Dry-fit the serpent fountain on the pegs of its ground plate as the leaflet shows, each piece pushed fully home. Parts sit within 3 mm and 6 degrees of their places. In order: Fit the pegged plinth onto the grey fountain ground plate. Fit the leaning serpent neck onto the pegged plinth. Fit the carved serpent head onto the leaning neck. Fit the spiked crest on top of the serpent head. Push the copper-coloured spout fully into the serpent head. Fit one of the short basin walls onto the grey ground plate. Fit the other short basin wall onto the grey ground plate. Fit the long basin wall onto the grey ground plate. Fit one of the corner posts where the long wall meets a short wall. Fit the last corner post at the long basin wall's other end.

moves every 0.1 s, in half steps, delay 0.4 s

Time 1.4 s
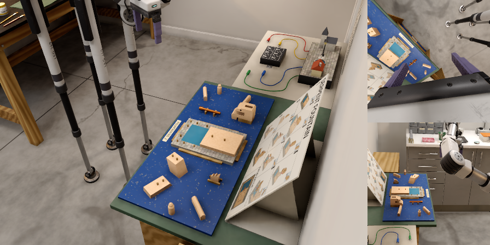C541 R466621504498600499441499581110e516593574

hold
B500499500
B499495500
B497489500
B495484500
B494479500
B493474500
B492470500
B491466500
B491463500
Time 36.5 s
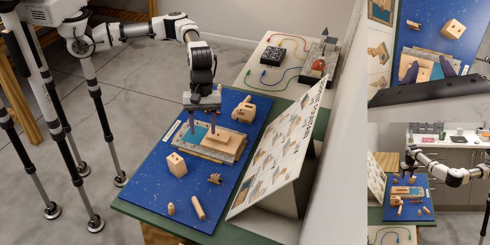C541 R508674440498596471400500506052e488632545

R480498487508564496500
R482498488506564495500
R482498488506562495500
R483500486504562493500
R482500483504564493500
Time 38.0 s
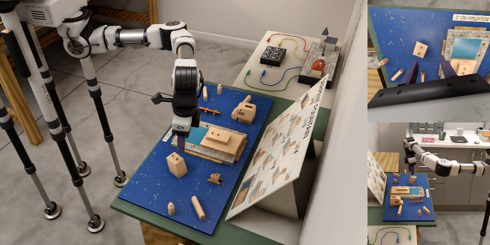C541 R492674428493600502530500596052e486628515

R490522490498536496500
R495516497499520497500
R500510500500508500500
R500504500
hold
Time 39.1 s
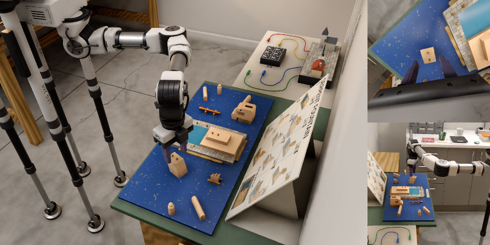C541 R487680423499600501573500568052e486630512

R500530500e503516502
R500520500e500508500
R500508500
hold
hold
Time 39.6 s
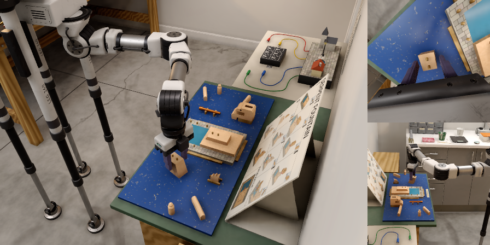C541 R487689423499600501573500568052e486636513

R500498500500500500486
hold
hold
hold
hold
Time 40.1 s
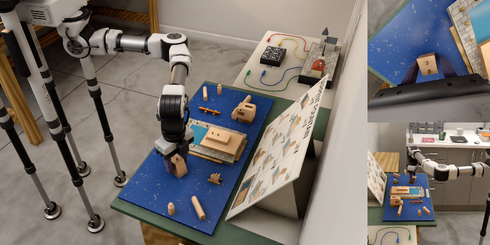C541 R487692423499600501573500568052e486638513

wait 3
R500502500499500502497
hold
R500500500
hold
hold
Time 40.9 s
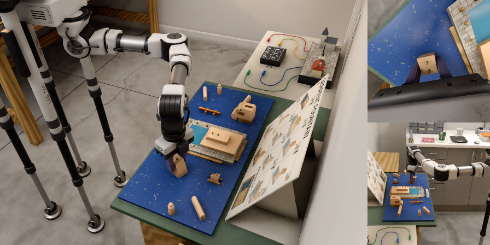C541 R487692423499600501573500568038e486637513

hold
hold
hold
R503482502500484500500
R508464506500466500500
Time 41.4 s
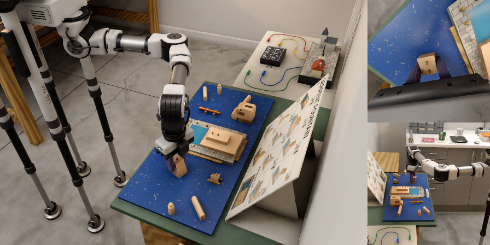C541 R487692423499600501573501568036e486638513

R514458512500450500500
R520466516501440498500
R524474518501434498500
R522476517500434500500
R519480518500434500500
R521484519500434500500
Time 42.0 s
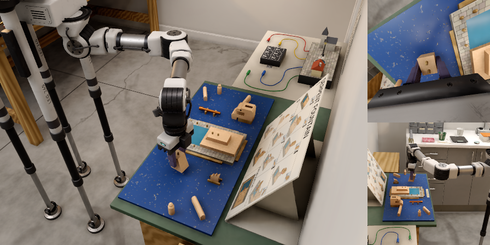C541 R488686424499600500557500582036e487635514

R522486517500436500500
R520486516500436500500
R520486516500434500500
R519488518500434500500
R519490518500434500500e501496513
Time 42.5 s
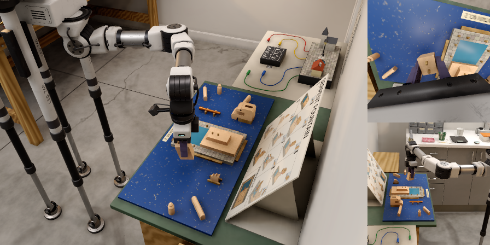C541 R494680429499600501500499600036e487631519

R520490516500436500500e501500513
R520490516500436500500
R520490516501434498500
R520492516501434498500
R520492516500434500500
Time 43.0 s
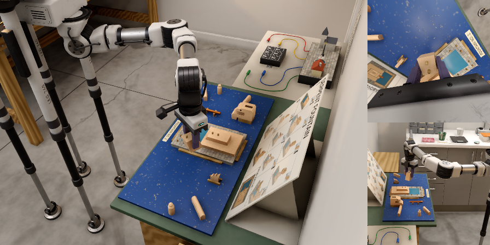C541 R500677434499600500443499582036e488629522

R519492518500434500500
R519492518500434500500
R519494518498436499500
R522496517498436499500
R524496518500434500500
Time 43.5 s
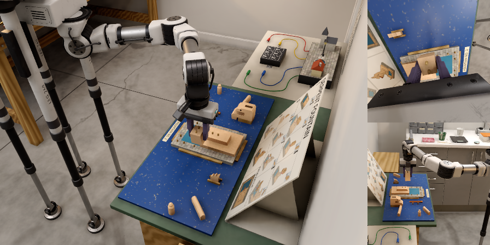C541 R505674438500600501407499536036e488627525

R524494521500434500500e502502508
R524496521500434500500e500500514
R526500522500436500500e500498514
R528502524501436498500e499496516
R529506525501436498500e500502514
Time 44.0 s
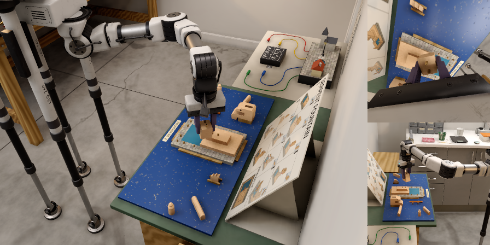C541 R511673443500600501403500476036e488625529

R527516521500440500500
R520524516500448500500
R510524510498466499500
R504516505498482499500
hold
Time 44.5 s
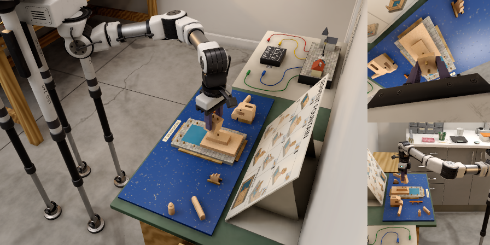C541 R518673449500600501433501426036e488625533

R500504500
hold
hold
hold
R498502499
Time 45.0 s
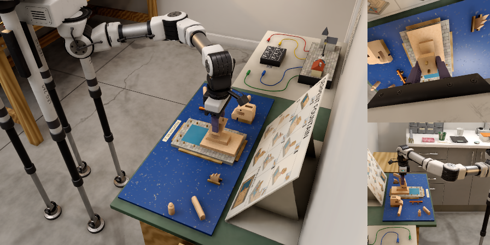C541 R521677451500600501456500410036e488627535

R498506499
R498508499501502503500
R500508500
R500506500500500500500
R500506500
R499508502
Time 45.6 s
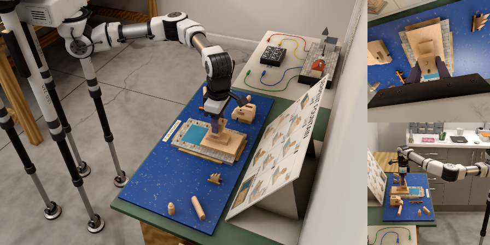C541 R520679451499600501455500410036e488628535

R500510500
R500510500
R500508500
hold
hold
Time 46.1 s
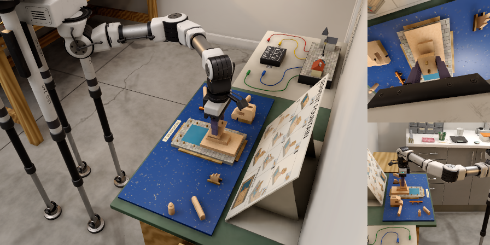C541 R520681451499600501456500410036e488629535

R500502500
hold
R500502500500500500513
hold
hold
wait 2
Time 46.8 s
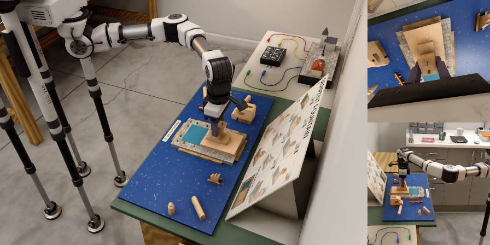C541 R520682451499600501455500410036e488630535

hold
R500474500
R502448501498500499507
R510426514496500492500
R522424532494500484500
R535448552488500475500
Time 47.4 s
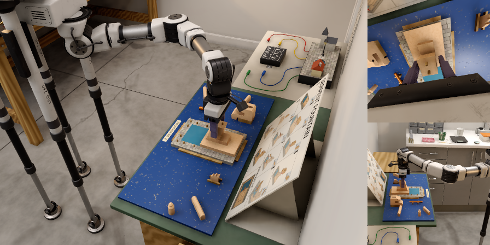C541 R520682451499600501455500410049e488630535

R544482564485500468500
R547504566483500464500
R546510560483500464500
R544514556483500464500
R545518555483502464500
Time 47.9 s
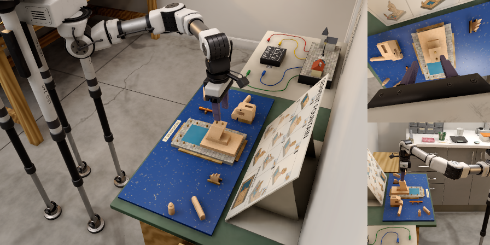C541 R525666457510599495455500410056e487622544

R549526555483502464500
R552530552482500466500
R546534539485500473500
R538532523489500480500
R525524510495500489500
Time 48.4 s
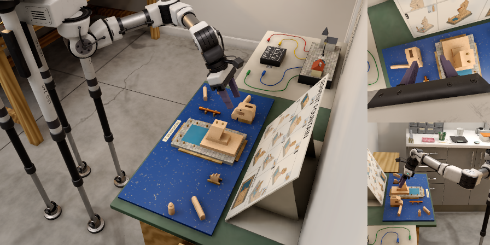C541 R538669475544587479455501411056e479629573

R513514502499500494500
R506508499499500497500
hold
hold
hold
